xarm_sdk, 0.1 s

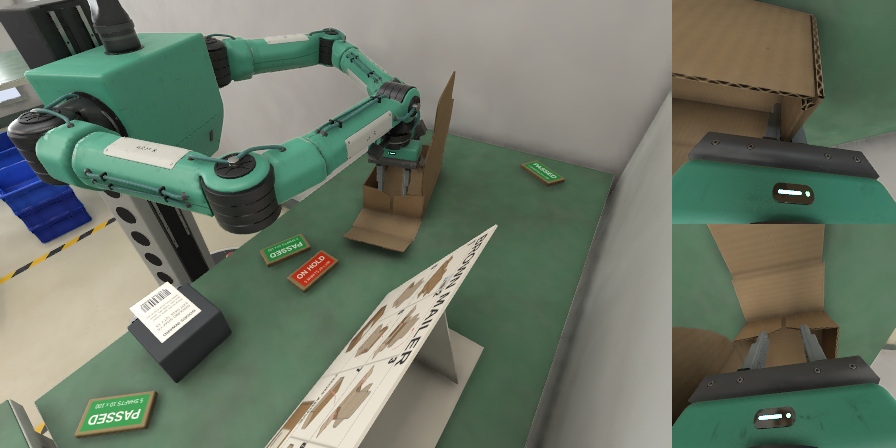R 648 42 863, 1 0 -100, -99 11 -1, 47. L 701 271 810, 50 -6 -87, 13 99 0, 9. Base. Camera 741 -627 1339, -26 71 -66, 95 29 -7
right.set_servo_cartesian([647.8, 42.2, 863.4, -179.7, 0.1, -96.1])
right.set_gripper_position(365)
left.set_servo_cartesian([700.9, 270.8, 810.4, 179.9, 30.0, 172.8])
left.set_gripper_position(71)
base.move(0.0, 0.0, 0.0)

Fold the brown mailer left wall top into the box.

right.set_servo_cartesian([647.9, 41.9, 861.5, -179.7, 0.1, -96.2])
left.set_servo_cartesian([702.7, 273.2, 808.2, 180.2, 30.4, 173.4])
left.set_gripper_position(48)
